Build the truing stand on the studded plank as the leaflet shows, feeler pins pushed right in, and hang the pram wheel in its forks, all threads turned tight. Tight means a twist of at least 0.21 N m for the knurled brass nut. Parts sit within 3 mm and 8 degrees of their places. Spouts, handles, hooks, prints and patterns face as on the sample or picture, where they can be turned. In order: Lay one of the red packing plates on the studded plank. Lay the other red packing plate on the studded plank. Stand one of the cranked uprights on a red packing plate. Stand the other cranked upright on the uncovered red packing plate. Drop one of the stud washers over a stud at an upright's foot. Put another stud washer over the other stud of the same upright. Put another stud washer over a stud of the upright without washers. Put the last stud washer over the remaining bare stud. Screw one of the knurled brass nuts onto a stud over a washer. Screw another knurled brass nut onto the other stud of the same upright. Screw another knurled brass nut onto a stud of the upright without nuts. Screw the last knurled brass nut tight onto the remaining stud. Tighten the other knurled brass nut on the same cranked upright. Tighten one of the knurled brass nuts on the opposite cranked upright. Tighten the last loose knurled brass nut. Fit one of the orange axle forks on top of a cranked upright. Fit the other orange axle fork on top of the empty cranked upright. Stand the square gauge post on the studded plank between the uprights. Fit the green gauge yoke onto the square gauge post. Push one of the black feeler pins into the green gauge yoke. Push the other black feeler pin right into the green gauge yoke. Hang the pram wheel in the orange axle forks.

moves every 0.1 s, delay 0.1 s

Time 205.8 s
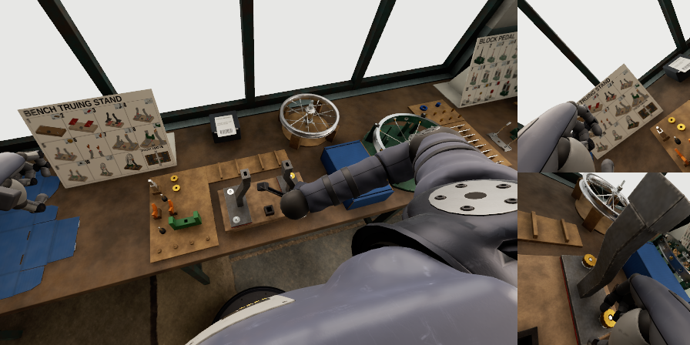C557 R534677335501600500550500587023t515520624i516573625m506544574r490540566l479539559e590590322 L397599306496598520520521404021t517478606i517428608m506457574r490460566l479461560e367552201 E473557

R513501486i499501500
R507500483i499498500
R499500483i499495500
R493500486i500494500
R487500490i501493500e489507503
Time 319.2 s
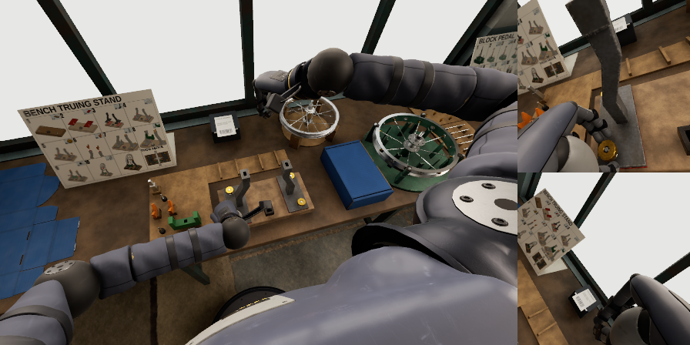C557 R504599360486598515434479573000t514538623i519549625m506544568r490541560l478540555e606561321 L482678322514598510558500418033t515477624i524429625m506429625r490460566l479461559e420608263 E473557

L500498499500480500500
L501499498500473500500
L502500499501470500500
L502500500500468501500e538519490
L501500499500468501500
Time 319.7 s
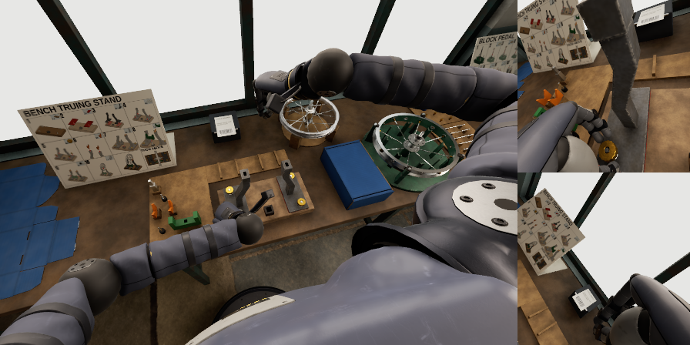C557 R504599360486598515434479573000t514538623i519549625m506544568r490541560l478540555e606561321 L482677322511598515583500444033t515477624i524429625m506429625r490460566l479461559e429612263 E473557

L501501498500470500500
L501500499500473500500e528497508
L500500500500482501500
L499499501500492501500
hold
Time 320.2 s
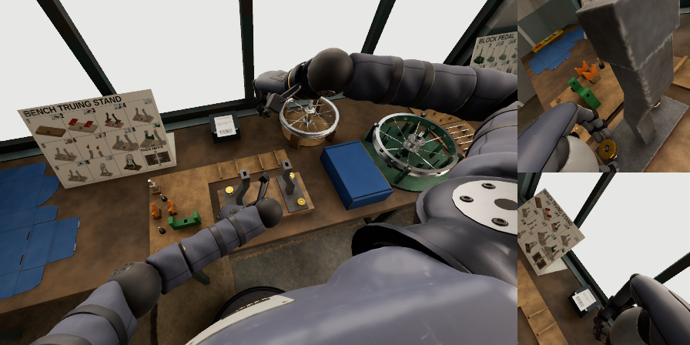C557 R504599360486598515434479573000t514538623i519549625m506544568r490541560l478540555e606561321 L482677322501598518599500490033t515477624i524429625m506429625r490460566l479461559e445615263 E473557

hold
L500500500500501499500t500498500i500502500m500503500
Lt500496500i500505500m500505500
Lt500496500m500505500
Lt500496500i500505500m500506500
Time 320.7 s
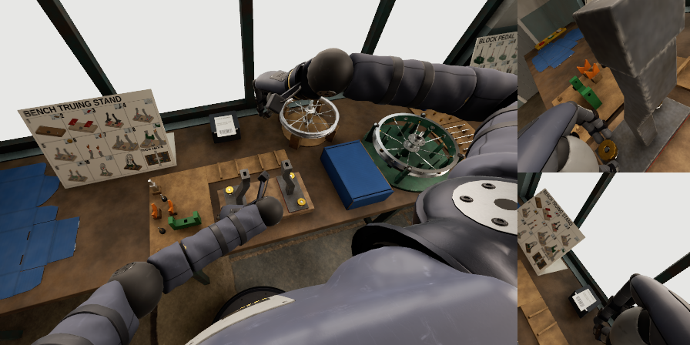C557 R504599360486598515434479573000t514538623i519549625m506544568r490541560l478540555e606561321 L482677322502598517600500491029t515475624i524431625m506432626r490460566l479461559e445615263 E473557

Lt500496500i500505500m500506500
L500500500500501500500t500501500i500505500m500501500
L500500500500509500500t500499500i500501500m500502499
L500500500500517500500t501486497i499505498m500507497r500500499l500499499e481497501
L500501500500522500500t502474491i498512495m499513494r500500497l501500497
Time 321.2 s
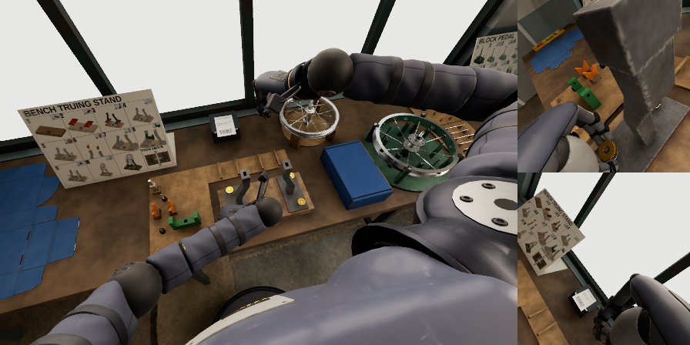C557 R504599360486598515434479573000t514538623i519549625m506544568r490541560l478540555e606561321 L482677322503598517599500486023t515474624i524436626m506436626r490460566l479461559e444615262 E473557

L500500500500524500500t503467486i497517493m499517492l501500497e476502493
L499500501500526499500t502469487r500500497l501500497
L499499501500526499500i498518494r500500497l500500498
L500499501500526500500t498469487r500500497l500500498
L500499502500525500500m500513495r500500497l500499498
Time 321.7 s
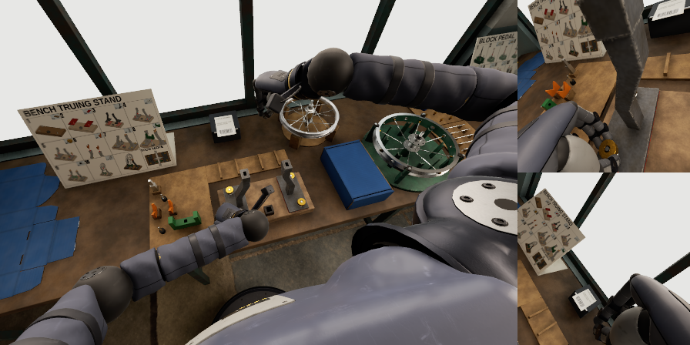C557 R504599360486598515434479573000t514538623i519549625m506544568r490541560l478540555e607561321 L482678321510599514584499445017t521470624i523437625m505440624r491460562l479461555e431614261 E473557

L501499502500518499500t493469487r500500497l500499498
L502499502501511499500
L502499502501508500500t490469487m501510496r499499498l500499498
L502499502500508500500
L502499502500508499500t489469486
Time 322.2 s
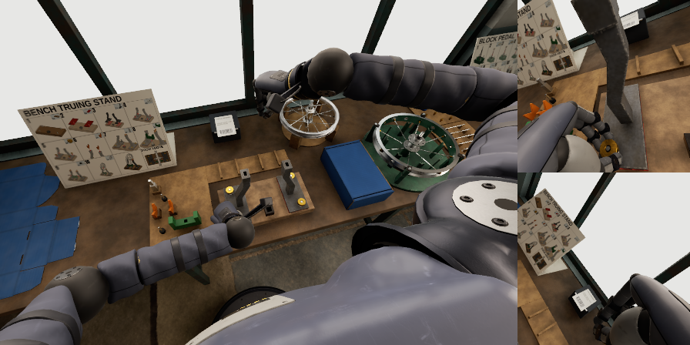C557 R504599360486598515434479573000t514538623i519549625m506544568r490541560l478540555e607561321 L482678321513599511565500424015t524470624i525438625m504442624r490460558l479460553e422611260 E473557

L502499502500507499500t488469486r500499499l500499499e492494503
L502499502500505499500
Lt487469486r500498499
hold
Lt486469486m502510495
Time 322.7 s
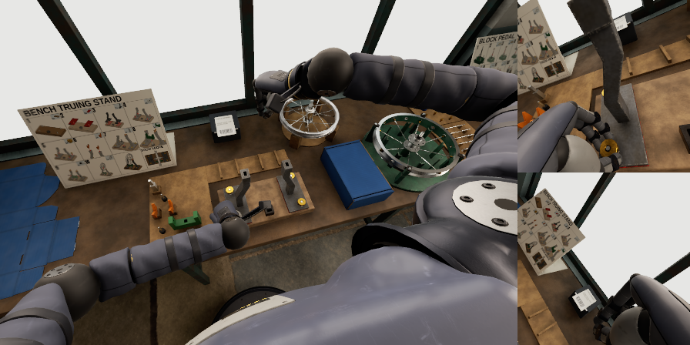C557 R504599360486598515434479573000t514538623i519549625m506544568r490541560l478540555e607561321 L482678321514599509558499418015t523470624i525437625m504442624r490458556l478458551e420610261 E473557

L500500500500500500500
Lt486469486
hold
L501500501
Lt489473489i497514495m500509496
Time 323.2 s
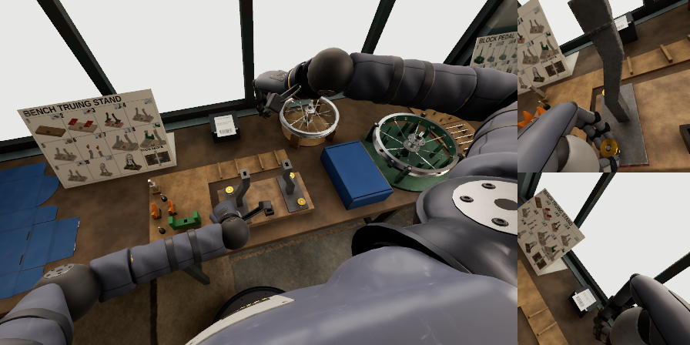C557 R504599360486598515434479573000t514538623i519549625m506544568r490541560l478540555e606561321 L481678321514599509558499419017t519471624i525437625m506441624r490457556l478458551e420610261 E473557

Lt494488496i498506498m500504498
Lt500501500i500499500m500499500
Lt500502500i500498500m501498500
Lt500503500i500497500m501497500
Rt501503499 Lt499503500i500497500m500496500
Lt498506500i500494500m500492500r500500503l500501503
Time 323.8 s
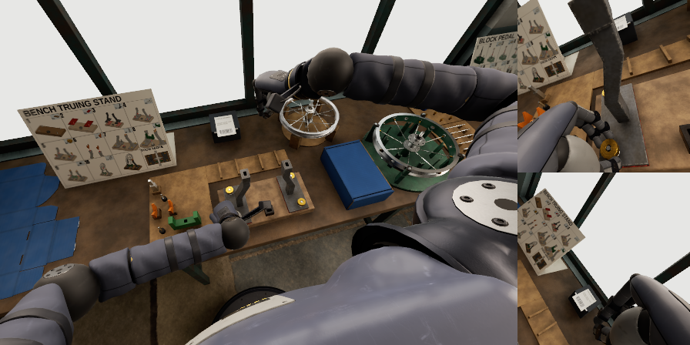C557 R504599360486598515434479573000t514538623i519549625m506544568r490541560l478540555e607561321 L482677321514599509558499418023t520474624i525434626m506437625r490457556l478458551e420610261 E473557

Lt497504500i499496500m500491501r500501504
Ri499501500 Lt496502500m501494501r500503504l501502506
Lm501499501r500502505l500501503
Ri500501500 Lt498499500r500501505l500500503
Lm500501500r500499503l500500502
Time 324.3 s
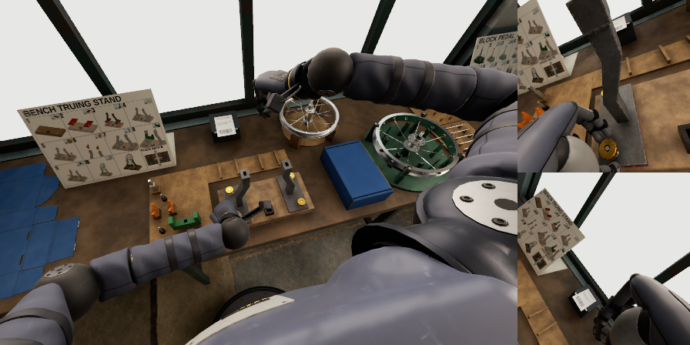C557 R504599360486598515434479573000t514538623i518549625m506544568r490541560l478540555e606561321 L482678321514599509558499418035t516478624i524429626m506428626r490460561l478460556e419610261 E473557

Ri500502500 Lr500500502
Ri500502500 Lr500500502
Ri500502500 Ll501500501
Ri500502500
Ri500502500
Ll500501501
Rt500499500i499508502m500499502
Rt500488502i499524504m499497516r500500501
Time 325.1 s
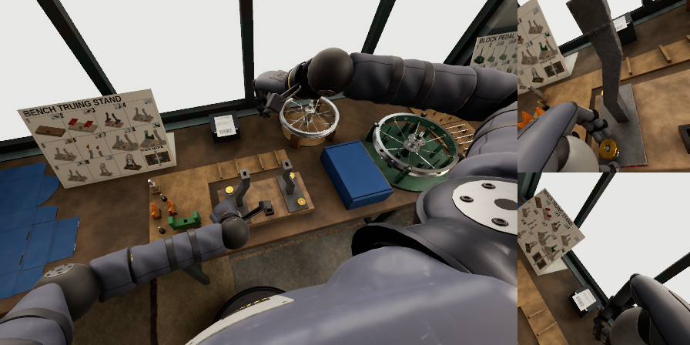C557 R504599360486598515434479573000t514538623i519549625m506544568r490541560l478540555e606561321 L482678321514599509558499418033t515477624i524429626m506429626r490460566l479461559e419610261 E473557

Rt499466503i501544502m499517543r500500502l501500501
Rt501456500i505550498m500550552r500500503l501500502
Rt501465497i506535496m501561536r500501503l501499503
Rt501479495m501544512r500500502
Rt500490497i502508497m501520500r500500502l500500502
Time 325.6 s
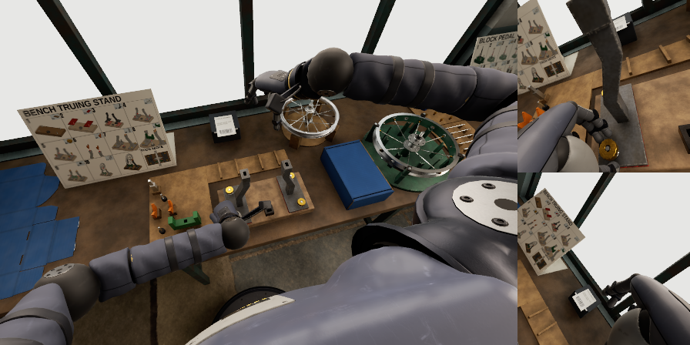C557 R504599360486598515434479573090t515493624i523602626m506594626r490542564l479539557e606561321 L482678321514599509558499418033t515477624i524429626m506429626r490460566l479461560e419610261 E473557

Rm500507500
Rt500499500i500503499r500499501l500500501
Ri500501500r500499501l500500501
hold
Ri500499500
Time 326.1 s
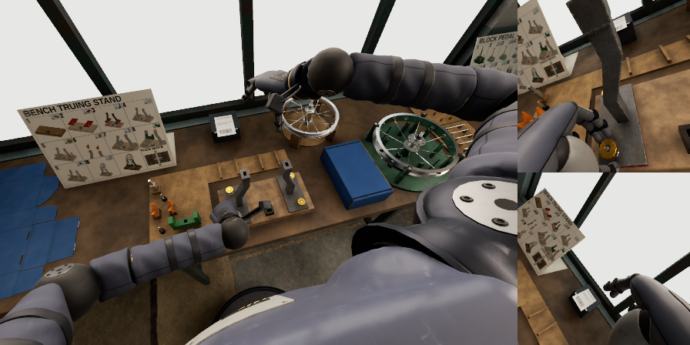C557 R504599360486598515434479573096t514487623i524607624m506606626r490540566l479539560e606561321 L482678321514599509558499418033t515477624i524429626m506429626r490460566l479461560e419610261 E473557

Rt501501501i500499501 L500499500
L500489501
L501475501
L501462501e490488508
L500452501500501500500e489485510
L500448500e490483511
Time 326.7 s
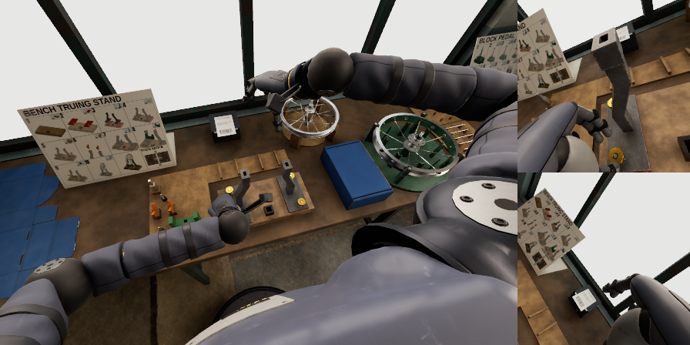C557 R504599360486598515434479573096t516488623i524605625m506606626r490540566l478539560e606561321 L482665322514599509557499418033t515477624i524429626m506429626r490460566l479461560e417607262 E473557

L500447500e492483512
L500447500e495483513
L501447500500500500500e497483514
L501454500e499484513
L500464500e500487510
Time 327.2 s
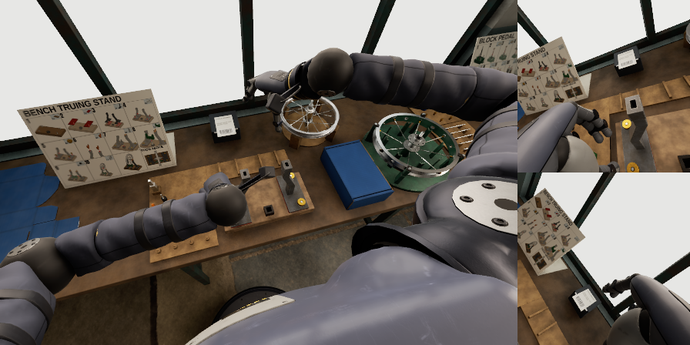C557 R504599360486598515434479573096t516488623i524604625m506606626r490540566l478539560e606561321 L482637322515598510557500418033t515477624i524429626m506429626r490460566l479461560e413598269 E473557

L500479500
L500492500
L500499500
hold
hold
B497500492
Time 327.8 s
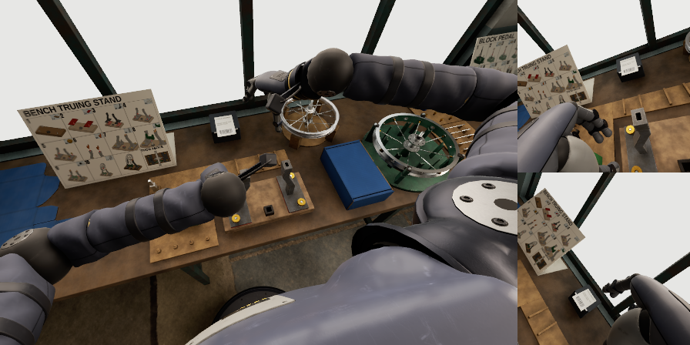C557 R504599360486598515434479573096t516488623i524604625m506606626r490540566l478539560e606561321 L482630322515599509557499418033t515477624i524429626m506429626r490460566l479461560e414595272 E473557

B491500476
L501500499 B485501457
R504499497 L504499498 B481501444
R505499497 B480501443
R503499499 B482501451
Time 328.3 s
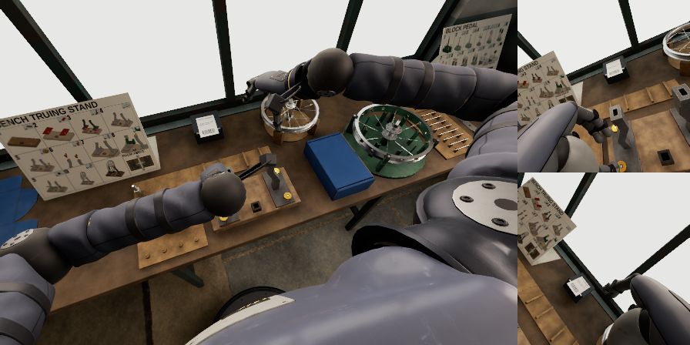C557 R504599360486598515434480573096t516488623i524604625m506606626r490540566l479539560e607561320 L483630322515598509557499418033t515477624i524429626m506429626r490460566l479461560e414595271 E473557

B488500467
R495500501 B495500485
R494501502 L495501502 B504500487
B512500473
B519499454
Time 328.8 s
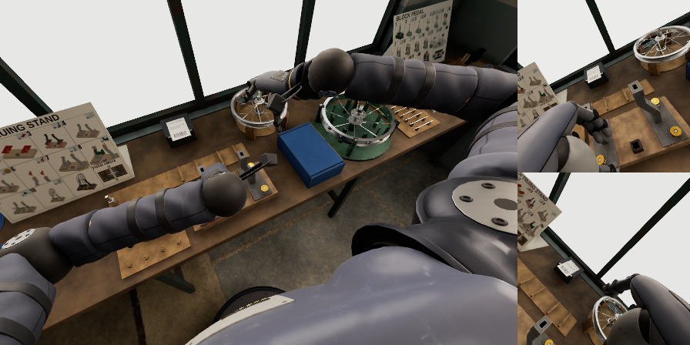C557 R504598360486598515434479573096t516488623i524604625m506606626r490540566l479539560e607561322 L482630322514599510557500418033t515477624i524429626m506429626r490460566l479461560e414595272 E473557

R503501502 L503500502 B522499444
R504501501 B521499446
B517499457
B511500473
R497498497 L498499497
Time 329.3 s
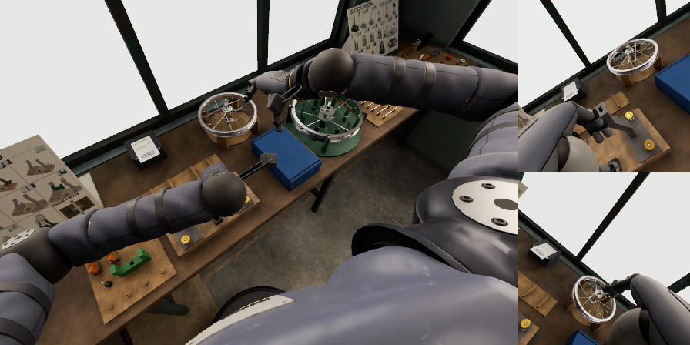C557 R504599360486598515435479573096t516488623i524604625m506606626r490540566l479539560e606561320 L482630322514599509557499418033t515477624i524429626m506429626r490460566l479461560e413595271 E473557

L498499497
R499499498
hold
hold
hold
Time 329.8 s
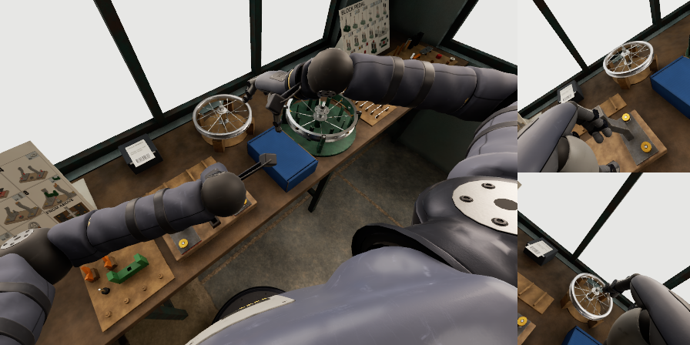C557 R504599360486598515434479573096t516488623i524604625m506606626r490540566l479539560e606561321 L482630322515598509557499418033t515477624i524429626m506429626r490460566l479461560e414595272 E473557

hold
hold
L500500499
hold
Rt499505502i500496501m500497500 L499499500
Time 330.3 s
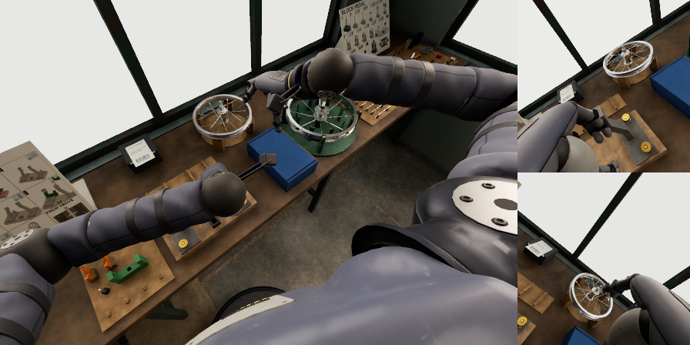C557 R504599360486598515434479573096t516488623i524604625m506606626r490540566l479539560e607561321 L482630322515598509557499418033t515477624i524429626m506429626r490460566l479461560e414595272 E473557

Rt499513502i500488501m500489500 L489496498500501501500
Rt500512501m500489500 L477491496501502501500
Rt500511500i500493499m500489500 L464486493501503502500
R499501499t500509500i500493499m500489500 L455483491502505503500e459483480
R497511496499501501500t500510500i500491500m500489500 L452483491502506504500e455479475
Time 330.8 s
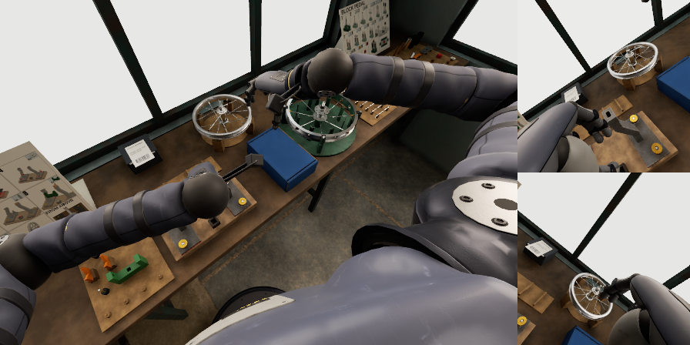C557 R504599360486598515434479573076t515502625i524592626m506594626r490540566l479539560e606561321 L473627320513599510555501416033t515477624i524429626m506429626r490460566l479461560e405592268 E473557

R494524492497502502500t500510500i500489500m500488500 L451482491502506504500e456478470
R492537488495504503500t500509500i500489500m500488500 L452482491502507504500e458477465
R490546486494505504500t500509500i500489500m500488500 L452482490502508505500e460476460
R489550484493506505500t500509500i500495500m500494500 L451482490503508505500e465475456
R489551484492508506500t500498499m500498499 L451482490503507505500e467474452
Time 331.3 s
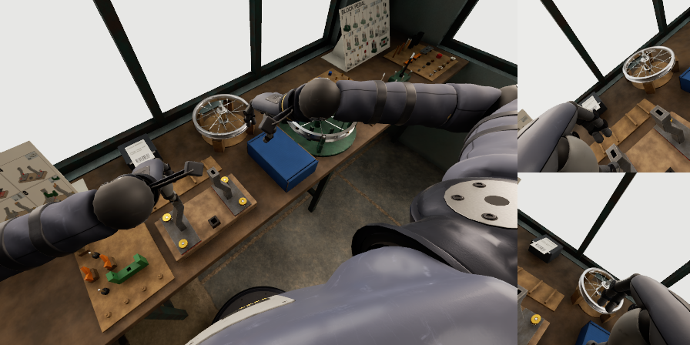C557 R500613355482598510439481577044t515516625i524576626m506575626r490540566l479539560e604567321 L447617315507599513544508410033t515477624i524429626m506429626r490460566l479461560e383580251 E473557

R489551484491508506500t500503499i500495499m500496499r500500499l500500499 L451482490502507505500
R490551485490508507500i500497500m500498500r500500501l501500500 L452482491502508505500
R490551485490509507500i500498500m500499500r500499500 L452482491502507505500
R490551484490509507500t500507499i500497499m500497499r500500498l500500499 L452482491503507504500
R490550484491508506500t500499500i500499500m500499500r499500500l500501500 L452482490503506504500
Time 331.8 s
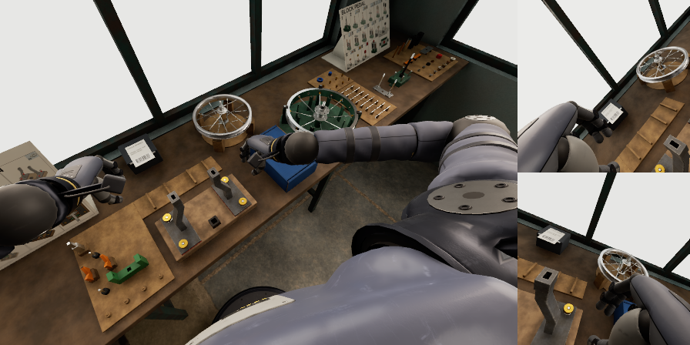C557 R494641347471596496453489588034t515521624i524571626m506571625r490540566l479539559e599582319 L421608311500599517530516406033t515477624i524429626m506429626r490460566l479461560e369567224 E473557

R490550485492507506500t500503500i500498500m500498500r500501500e487530489 L452482490502505503500
R491551486493507505500t500499501i500502501m500502501r500500501l500500501e486529488 L459485492501504502500
R492551488493506504500 L468488495501503502500
R495545492495504503500 L482493497
R498536497t500499500 L493497499
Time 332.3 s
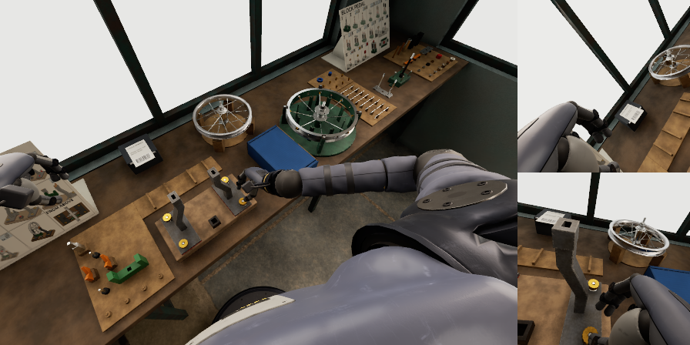C557 R489668339461591486466499594032t515524624i524570626m506570625r490540566l478539560e592599313 L399599307496598520520521404033t515477624i524429626m506429626r490460566l479461560e367558202 E473557

R500521499
hold
hold
hold
hold
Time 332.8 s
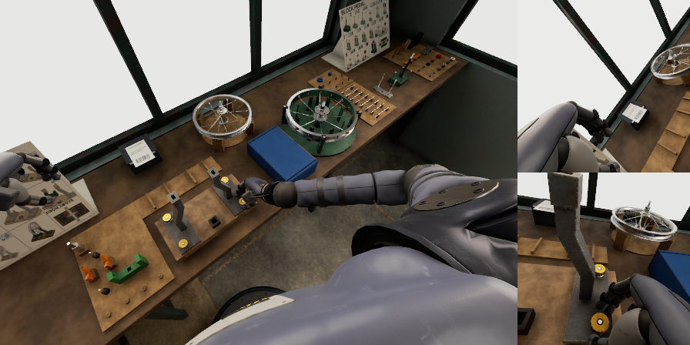C557 R488678338459590486467500594033t515523624i524571626m506570625r490540566l478539560e590604310 L397598306496598520520521404033t515477624i524429626m506429626r490460566l479461560e367557200 E473557

Rm501501500
L501500501
hold
Rm500502501
L500500500
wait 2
R500501500499501501500t500505500i500493499m500496500
Rm500495500
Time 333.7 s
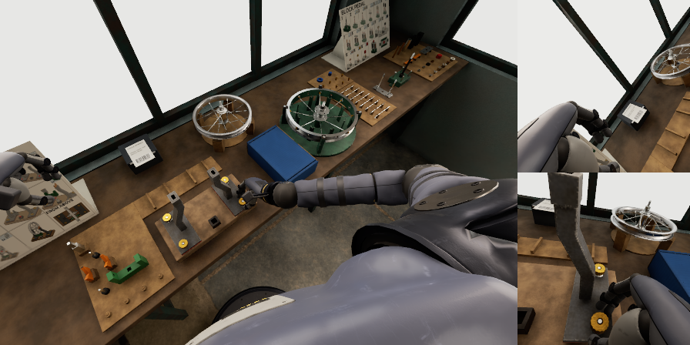C557 R488678338459590486467500594033t515523624i524571626m507571625r490540566l478539560e590604310 L397598306496598520520521404033t515477624i524429626m506429626r490460566l479461560e367557201 E473557

Rt500505500i500494500
Rt500499500i500496500m499495500
Rt500499500i500501500m499495500
R500501500500501500500i500501500m500495500
R501501499500509500500t500502500i500499500m500501500
